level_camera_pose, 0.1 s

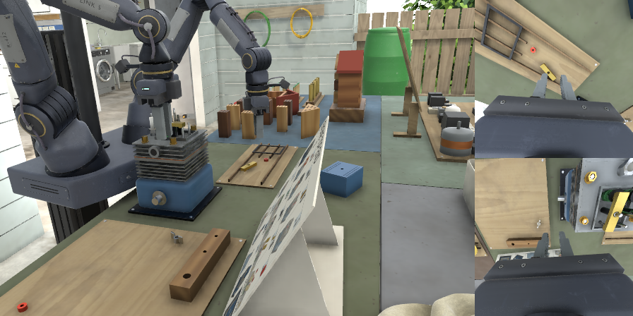R -174 230 828, 0 100 0, 28 0 96, 21. L 50 340 1164, 0 100 0, 14 0 -99, 26. Base. Camera 462, -2 34 94, 100 5 0
R456557457500600500528500596021 L513585541500600500514500401026 B500500500

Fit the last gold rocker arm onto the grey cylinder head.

R455561443500600500525500597024 L511588543500600500531500405026
